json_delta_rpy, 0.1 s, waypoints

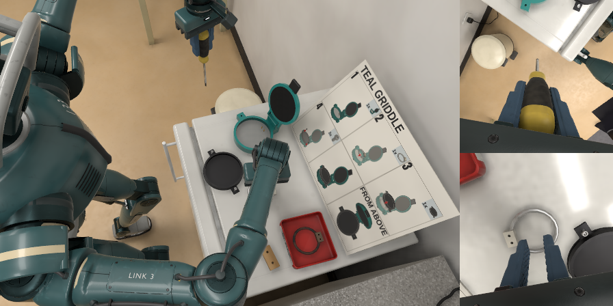R 518 -82 898, 0 0 -100, -99 12 0, 20. L 425 243 1112, 0 -1 -100, -91 -40 0, 29. Base. Camera 328 -354 1743, 14 41 -90, 97 -23 4

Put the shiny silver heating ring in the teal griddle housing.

{"right": {"position": {"x": -1.1, "y": -4.0, "z": -21.7}, "rotation": {"roll": -0.1, "pitch": -0.3, "yaw": 0.0}}, "left": {"position": {"x": 0.4, "y": 0.0, "z": -0.2}, "rotation": {"roll": 0.3, "pitch": 0.1, "yaw": -0.4}, "grip": 0.00}, "base": {"forward": 0.3, "left": 0.4, "turn_left": 0.0}}
